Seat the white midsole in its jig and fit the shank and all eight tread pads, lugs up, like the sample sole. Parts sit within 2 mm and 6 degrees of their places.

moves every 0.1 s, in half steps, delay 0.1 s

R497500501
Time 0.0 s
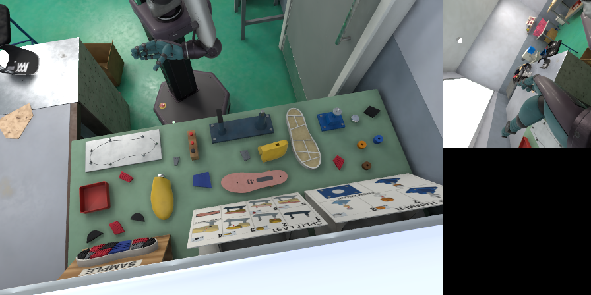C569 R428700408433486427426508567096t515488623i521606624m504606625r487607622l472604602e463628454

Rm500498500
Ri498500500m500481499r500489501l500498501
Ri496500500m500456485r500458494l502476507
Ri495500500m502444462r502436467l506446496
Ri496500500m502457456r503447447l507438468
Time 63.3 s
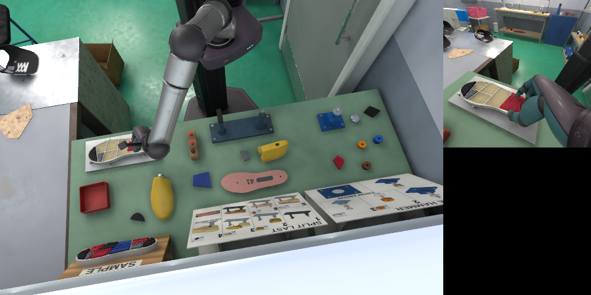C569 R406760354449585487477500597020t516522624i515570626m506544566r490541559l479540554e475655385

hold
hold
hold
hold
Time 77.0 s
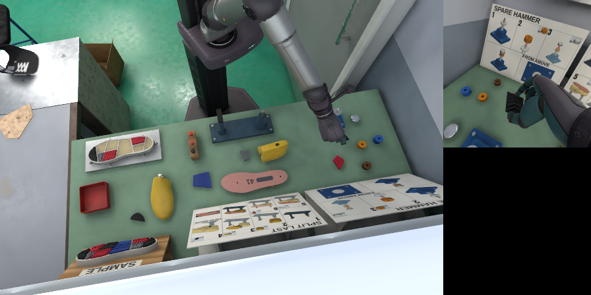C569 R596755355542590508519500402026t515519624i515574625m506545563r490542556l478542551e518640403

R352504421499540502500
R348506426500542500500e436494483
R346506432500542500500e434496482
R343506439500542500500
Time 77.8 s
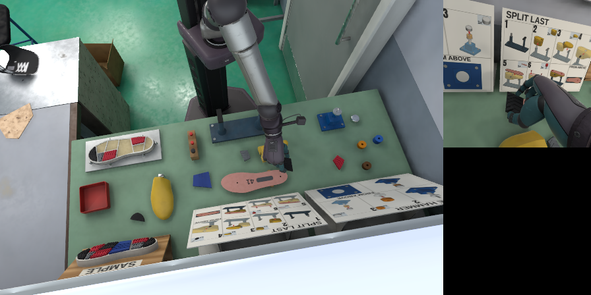C569 R544757331541591488471500404026t515519624i515574625m506545563r490542556l478542551e497637399

R335506479500542500500
R334504487500542500500
R334504494500540500500e440496505
R333504502499540502500e440496507
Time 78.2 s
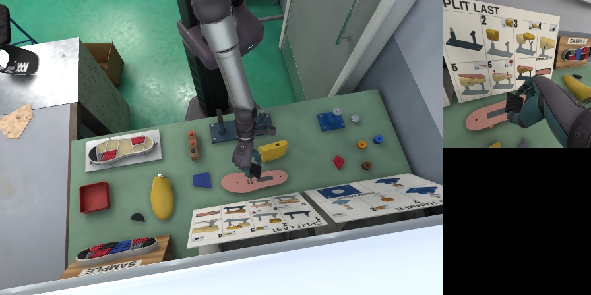C569 R515758326536591478448500415026t515519624i515574625m506545563r490542556l478542551e487636400

R333506508499540502500
R334506517500540500500
R336504522500538500500
R336504528500538500500
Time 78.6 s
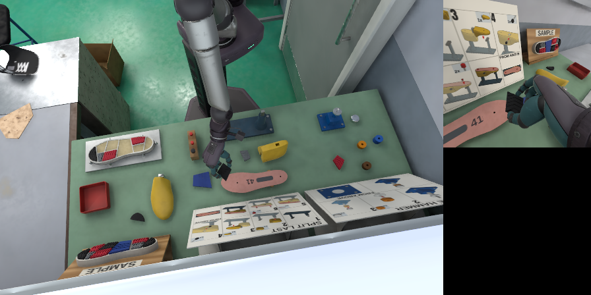C569 R486760327530591470429500429026t515519624i515574625m506545563r490542556l478542551e476635402

R338504534500538500500
R339504538500538500500
R339504542499536502500
R340504547501536503500
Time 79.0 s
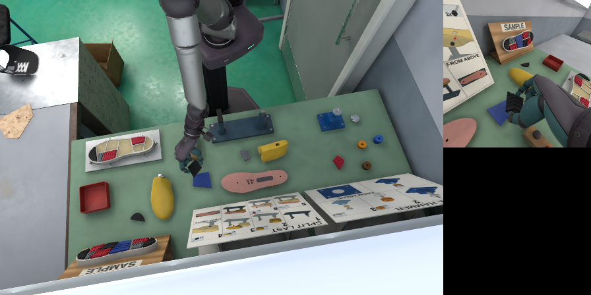C569 R458760331523591464415500447026t515519624i515574625m506545563r490542556l478542551e467635405

R341504549500536500500
R342506552500536500500e441510521
R343508555500534500500
R344512557499534502500
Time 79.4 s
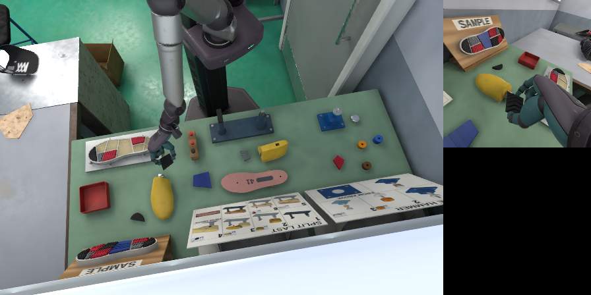C569 R430762339515591460406500466026t515519624i515574625m506545563r490542556l478542551e457637408

R345514560499534502500
R347516560500534500500
R347516562500534500500
R348516563502534501500
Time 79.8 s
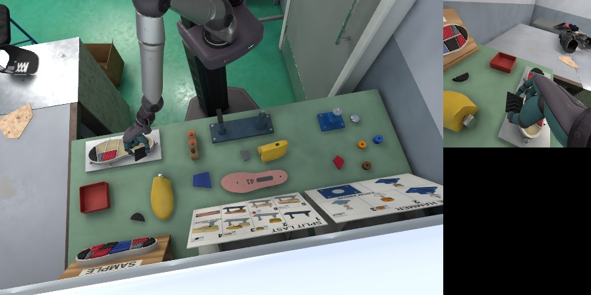C569 R403764349507591458401500485026t515519624i515574625m506545563r490542556l478542551e447641410

R358518560502532501500
R375520554499528502500
R406524540499520502500
R441530527499514502500
